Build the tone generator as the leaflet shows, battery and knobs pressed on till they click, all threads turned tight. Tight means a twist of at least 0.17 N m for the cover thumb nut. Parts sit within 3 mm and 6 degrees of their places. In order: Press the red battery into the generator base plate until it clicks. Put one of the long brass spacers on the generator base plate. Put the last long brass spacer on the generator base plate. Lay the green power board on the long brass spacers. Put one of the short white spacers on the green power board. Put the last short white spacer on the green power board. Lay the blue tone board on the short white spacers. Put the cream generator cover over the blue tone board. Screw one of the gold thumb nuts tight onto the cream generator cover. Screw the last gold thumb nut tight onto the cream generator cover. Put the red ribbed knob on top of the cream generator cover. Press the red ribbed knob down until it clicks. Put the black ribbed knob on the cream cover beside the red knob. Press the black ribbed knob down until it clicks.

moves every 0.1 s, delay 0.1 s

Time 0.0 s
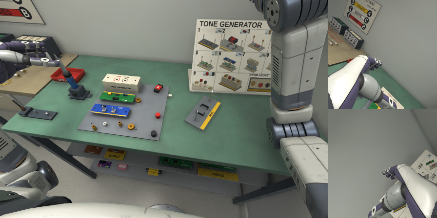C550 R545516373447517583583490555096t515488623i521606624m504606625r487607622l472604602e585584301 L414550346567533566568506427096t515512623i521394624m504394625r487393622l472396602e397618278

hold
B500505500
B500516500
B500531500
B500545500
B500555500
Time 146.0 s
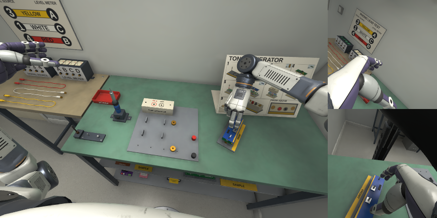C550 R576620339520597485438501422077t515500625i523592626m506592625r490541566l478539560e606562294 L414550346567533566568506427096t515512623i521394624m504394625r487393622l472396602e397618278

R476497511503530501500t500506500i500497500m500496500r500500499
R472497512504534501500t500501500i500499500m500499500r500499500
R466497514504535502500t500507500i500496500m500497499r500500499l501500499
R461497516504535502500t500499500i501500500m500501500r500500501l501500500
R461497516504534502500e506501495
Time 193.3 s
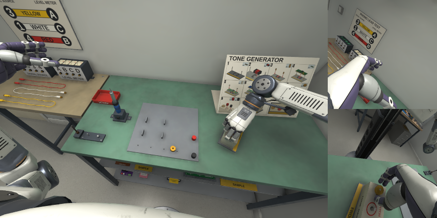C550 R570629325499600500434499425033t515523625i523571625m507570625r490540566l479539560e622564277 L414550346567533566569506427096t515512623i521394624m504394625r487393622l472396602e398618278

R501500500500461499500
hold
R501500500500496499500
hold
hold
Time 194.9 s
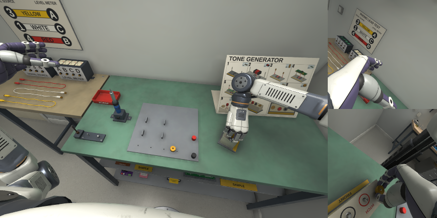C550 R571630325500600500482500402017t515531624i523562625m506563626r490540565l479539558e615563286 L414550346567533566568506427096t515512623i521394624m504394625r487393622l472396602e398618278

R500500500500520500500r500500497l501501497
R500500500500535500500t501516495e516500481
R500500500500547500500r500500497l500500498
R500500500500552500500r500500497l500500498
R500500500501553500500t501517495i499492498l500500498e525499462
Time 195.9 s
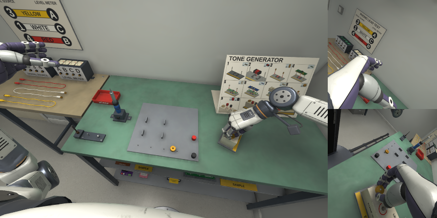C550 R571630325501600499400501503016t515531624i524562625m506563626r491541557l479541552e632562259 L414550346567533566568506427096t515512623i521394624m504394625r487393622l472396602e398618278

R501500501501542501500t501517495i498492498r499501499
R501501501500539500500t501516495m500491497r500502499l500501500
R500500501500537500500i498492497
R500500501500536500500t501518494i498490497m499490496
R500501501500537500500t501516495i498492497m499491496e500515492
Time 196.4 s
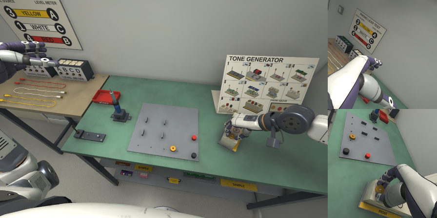C550 R571630325500600500429500571016t515531624i524562626m507563626r490543556l478542551e636559246 L414550346567533566568506427096t515512623i521394624m504394625r487393622l472396602e398618278

R501501501500539500500e498524495
R501500501500542500500t501518494
R501500501500547500500t502520493i499490497m500490496
R501500501501551500500t502522492i498489496m500489495
R501500502501553499500
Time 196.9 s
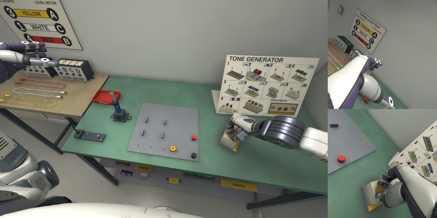C550 R570630324500600499494501600016t515531624i524562625m506562626r490543556l478542551e635568247 L414550346567533566568506427096t515512623i521394624m504394625r487393622l472396602e398618278

R501500502500553499500
R501500501500539499500m500489496e481518535
R501500501500519499500
hold
hold
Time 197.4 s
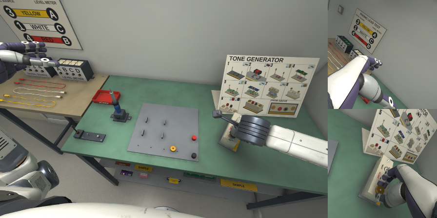C550 R570630324500600501562499579016t515531624i523561625m507562626r490543556l478542551e627578262 L414550346567533566568506427096t515512623i521394624m504394625r487393622l472396602e398618278

hold
R502499501t501515495i499494498m499493497
Rt500504499i500499499m500498499
Rt500499500i500502500m500502500
R501499500500498500500t500497500i500504500m500504500
R501499500499490500500t500495500i500507501m500508500r500499501l500500501
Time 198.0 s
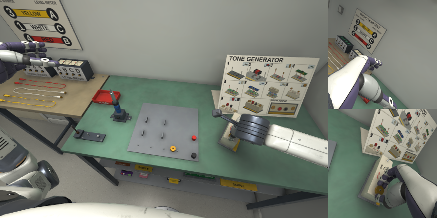C550 R571630325501600501562499578020t515528625i524563625m507563626r490543556l478542551e627578263 L414550346567533566568506427096t515512623i521394624m504394625r487393622l472396602e398618278

R500500500499479500500t500494500i500507501m500508500r500498504l501498503
R500501500499465501500t500496500r500499503l501497504
R500501499500453501500t500499500i500502500m500502500r500498506l500499503
R501500499500448501500r500499504l500499502
R500500499500449501500r500500504l500500502e513472472
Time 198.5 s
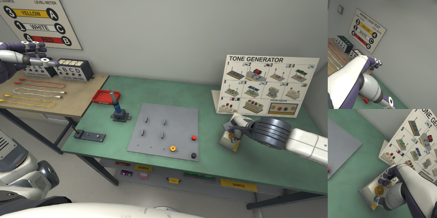C550 R571630325501600499511501599034t515522625i524570626m507571626r490541561l478540555e633572252 L414550346567533566568506427096t515512623i521394624m504394625r487393622l472396602e398618278

R500499500501454501500r500500502e508472484
R500499501501460501500r500500502l500500502e505475494
R500500501500463501500r500500502e501481504
R501499501500465501500r500500502l501500502
R501499501500466500500
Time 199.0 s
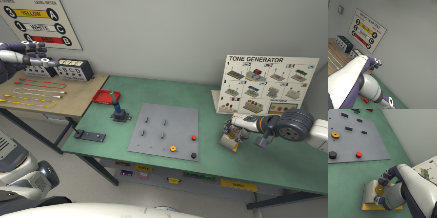C550 R571630325500600499440501580033t515523625i524571626m507571626r490541565l478539558e636560245 L414550346567533566568506427096t515512623i521394624m504394625r487393622l472396602e398618278

R500500500500465500500m500499500
R499500500500461501500l500500501
R499500500500456501500
R499500500500452500500
R499500501500449500500e485505539
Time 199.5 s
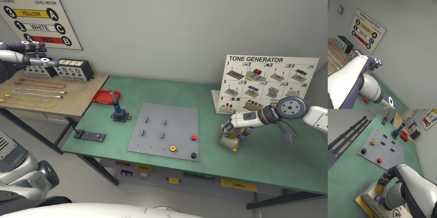C550 R571630325500600500402500522033t515523625i524571626m507571626r490541566l479539559e634561253 L414550346567533566568506427096t515512623i521394624m504394625r487393622l472396602e398618278

R500500500500447500500
R500500500500446500500
R500500500500446500500e476503542
R500500501500447500500
R500500501500446499500e473498538
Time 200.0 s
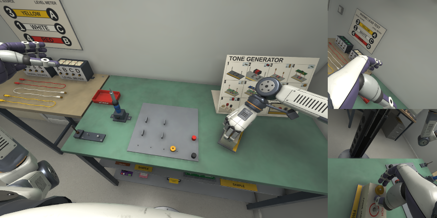C550 R571629325499600500425500434033t515523625i524571626m507571626r490541566l479539559e625563273 L414550346567533566569506427096t515512623i521394624m504394625r487393622l472396602e398618278

R500501500500447499500
R500500500500458499500
R501500500500478499500
R501500500
hold
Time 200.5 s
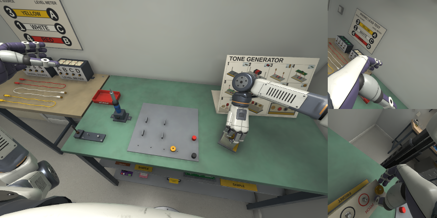C550 R571630325499600500482500402033t515523625i524571626m507571626r490541566l479539559e615563286 L414550346567533566568506427096t515512623i521394624m504394625r487393622l472396602e398618278

hold
R500501500t500506500i500495500m500494500
R500502500
Rt500506500i500494500m500494500
Rt500505500i500494500m500494500
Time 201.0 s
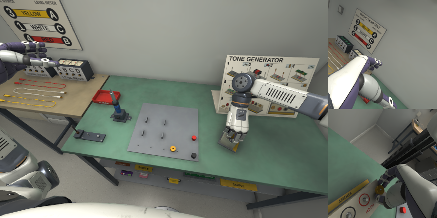C550 R571630325500600500482500402023t515528625i524566626m507565626r490541566l479539559e615563286 L414550346567533566568506427096t515512623i521394624m504394625r487393622l472396602e398618278

Rt500502500i500494500m500497500
Rt500502499i500499499m500498499
Rt501510497i499496498m499495497r500500499l500500499
Rt502519494i499493497m499491496r500500497l500500497
Rt502523492i498490497m499488495l501500497
R500499500500501500500r500500497
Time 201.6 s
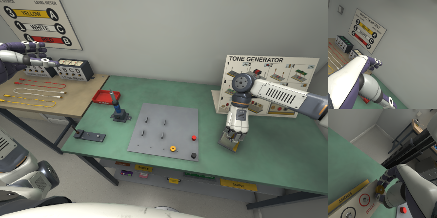C550 R571630325500600500482500402018t515530624i524563625m506563626r490541565l478540558e615563286 L414550346567533566568506427096t515512623i521394624m504394625r487393622l472396602e398618278

R500499499500509500500t502521493i498490497r500500497l501501498
R500499500500520500500r500500497l500500498e509498490
R500500500500535500500r500500497l500500498
R500500500500547500500r500500497l500500498
R500499500500552500500e525500466
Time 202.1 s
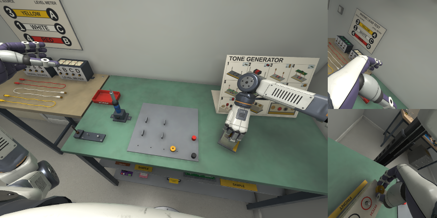C550 R571630325500600500456500410016t515531624i524562625m506563625r490540560l479540554e618563282 L414550346567533566568506427096t515512623i521394624m504394625r487393622l472396602e398618278

R500499500501553500500r500501497l500501498
R500499500501554500500
R500500500501554501500e522494458
R500500501500554501500r499501499l500501499
R500499501500552500500
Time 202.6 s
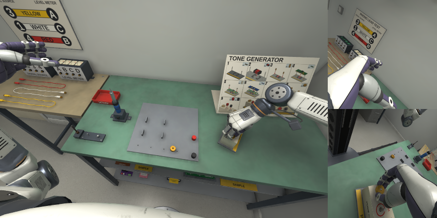C550 R571630325500600500401500484016t515531624i524562625m506562625r490541557l478541552e630563263 L414550346567533566568506427096t515512623i521394624m504394625r487393622l472396602e398618278

R500499501501547500500
R501500501501542500500
R501500501500539500500
R501500501500536500500
R500500501500535500500t500520493r500501499
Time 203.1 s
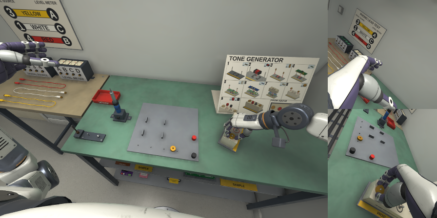C550 R571630324500600500421501561016t516531624i524562625m506562625r490542556l478542551e636559248 L414550346567533566568506427096t515512623i521394624m504394625r487393622l472396602e398618278

R500500501500536500500e500512493
R501500501500539500500e498522495
R501500501501541500500e496525501
R501500501501546499500
R501500502500550500500
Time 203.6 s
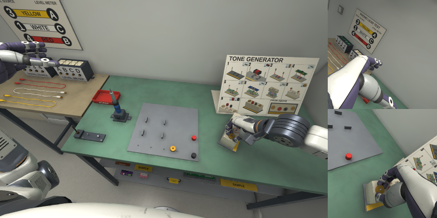C550 R570630324500600500476500597016t515531624i524562625m506562625r490543556l478542551e636566244 L414550346567533566568506427096t515512623i521394624m504394625r487393622l472396602e398618278

R501500502500554500500
R501499501500554500500e478524544
R501499501500541499500
R501499501500520499500
hold
